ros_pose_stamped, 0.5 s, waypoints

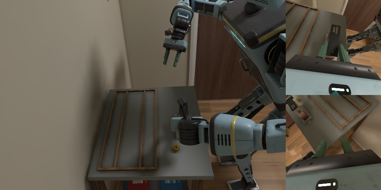R 460 -96 128, 37 54 -75, 82 -58 -2, 46. L 457 271 90, -10 -83 -54, -99 12 0, 35. Base. Camera 607 932 754, 1 -78 -62, -99 6 -9
right_pose: {position: {x: 0.4605, y: -0.0961, z: 0.1281}, orientation: {x: -0.833, y: -0.427, z: -0.309, w: 0.169}}
right_gripper: {position: 0.0459}
left_pose: {position: {x: 0.4568, y: 0.2707, z: 0.0896}, orientation: {x: 0.582, y: -0.657, z: 0.316, w: 0.359}}
left_gripper: {position: 0.0349}
base: {forward: 0.0000, left: 0.0000, turn_left: 0.000}

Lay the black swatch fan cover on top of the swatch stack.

right_pose: {position: {x: 0.4605, y: -0.0963, z: 0.1283}, orientation: {x: -0.833, y: -0.427, z: -0.309, w: 0.169}}
left_pose: {position: {x: 0.4565, y: 0.2680, z: 0.0861}, orientation: {x: 0.574, y: -0.665, z: 0.324, w: 0.350}}
left_gripper: {position: 0.0000}
